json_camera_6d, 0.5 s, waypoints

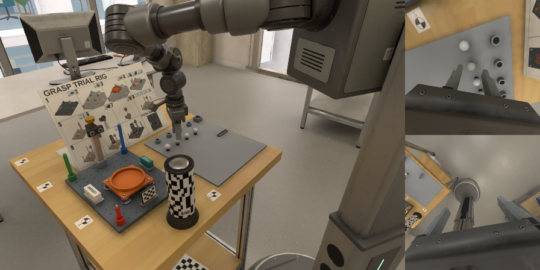R 501 -429 896, 1 85 53, 94 -19 29, 110. L -99 -7 1042, 1 85 53, -32 -50 81, 44. Base. Camera 601, -1 -85 -53
{"right": {"position": [0.501, -0.429, 0.896], "rotation": [-0.340, -0.493, 0.801, 0.940, -0.185, 0.285], "gripper": 0.110}, "left": {"position": [-0.099, -0.007, 1.042], "rotation": [-0.948, 0.175, -0.265, -0.317, -0.496, 0.808], "gripper": 0.044}, "base": [0.000, 0.000, 0.000]}

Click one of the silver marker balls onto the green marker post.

{"right": {"position": [0.501, -0.428, 0.895], "rotation": [-0.340, -0.495, 0.800, 0.941, -0.185, 0.285], "gripper": 0.110}, "left": {"position": [-0.099, 0.022, 1.056], "rotation": [-0.948, 0.175, -0.265, -0.317, -0.499, 0.806], "gripper": 0.044}, "base": [0.000, 0.000, 0.000]}
